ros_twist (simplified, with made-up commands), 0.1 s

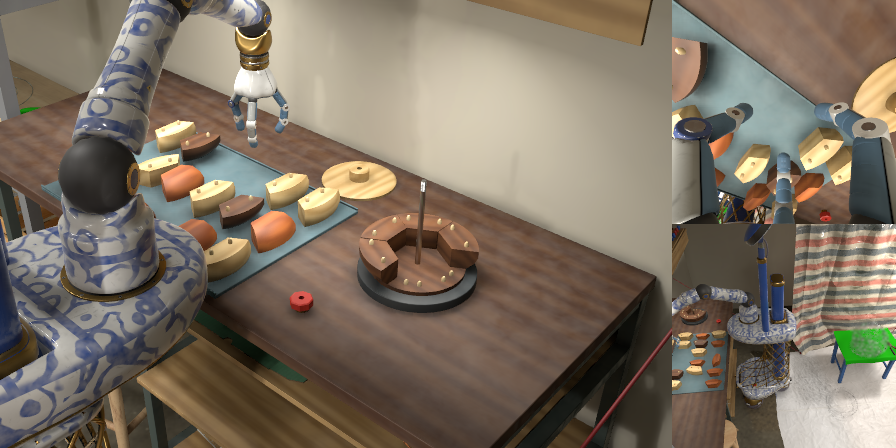R 607 249 111, 0 0 -100, 12 -99 0, 79, tips 0 -48 147, 41 23 147, -41 23 147. Base. Camera -479 -956 918, 62 56 -54, 67 -74 1

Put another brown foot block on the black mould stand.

twist: {linear: {x: -0.074, y: 0.264, z: -0.020}, angular: {x: -0.01, y: 0.01, z: -0.34}}
gripper: {position: 0.080}
thumb: {thumb_x: 0.000, thumb_y: 0.000, thumb_z: 0.000}
index: {index_x: 0.000, index_y: 0.000, index_z: 0.000}
middle: {middle_x: 0.000, middle_y: 0.000, middle_z: 0.000}
cmd_vel: {linear: {x: 0.000, y: 0.000}, angular: {z: 0.00}}
